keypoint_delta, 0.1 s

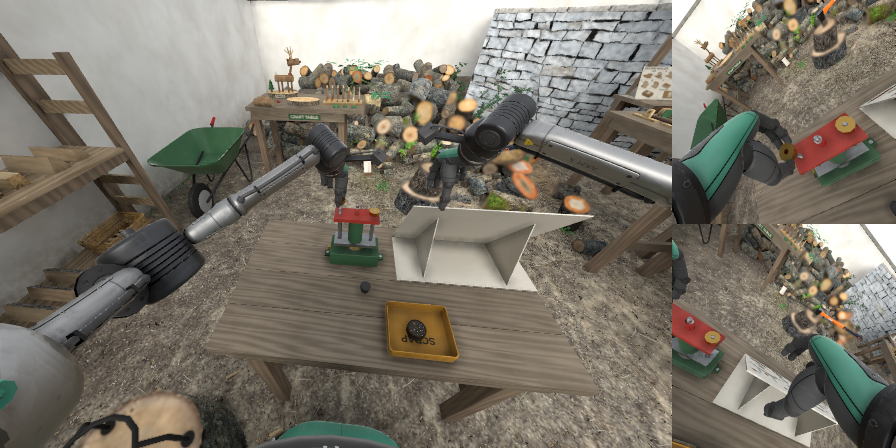R 245 306 452, 0 100 0, 11 0 99, 80, tips 15 -1 125, 23 94 125, 6 94 125, -10 40 66, -22 39 60. L 9 368 514, 0 100 -1, -11 -1 -99, 21, tips 14 -29 124, 24 -66 125, 6 -65 124, -10 -43 56, -22 -42 51. Base. Head 5 40. Camera 611, 0 67 74, 100 0 0

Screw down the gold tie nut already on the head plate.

R500500500499500495500501504t500500500i500499500m500500500r500500500l501501500 L501500500503500515499500486t502489497i499507498m500505498r500500499l501500500 B500500500 E500500
